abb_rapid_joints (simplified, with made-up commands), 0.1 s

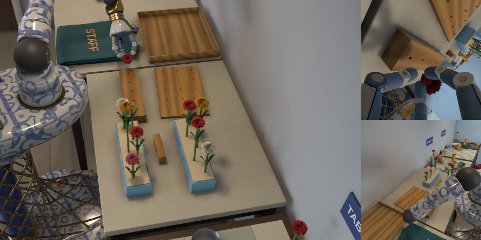R joints -58 60 -34 88 -7 74 135, 444 109 99, -17 -76 -63, -13 -62 77, 13, tips 0 -14 145, 14 7 145, -12 6 145. Torso joints 566. Base. Camera -184 -1195 1225, 40 57 -72, 84 -54 4
MoveAbsJ [-57.7,60.2,-34.0,88.1,-6.7,74.3,135.4], v10, fine, tool0;
g_MoveTo 13.1;
Set_thumb [0.0,-14.4,144.7];
Set_index [13.7,6.9,145.1];
Set_middle [-12.2,6.4,144.7];
Set_torso [565.7];
Set_base [0.0,0.0,0.0];

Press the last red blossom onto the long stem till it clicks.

MoveAbsJ [-57.3,62.2,-33.4,87.6,-6.1,73.0,135.9], v100, fine, tool0;
g_MoveTo 9.7;
Set_thumb [0.0,-14.3,144.7];
Set_index [11.2,6.6,144.3];
Set_middle [-9.6,6.0,144.3];
Set_base [0.1,0.0,0.0];
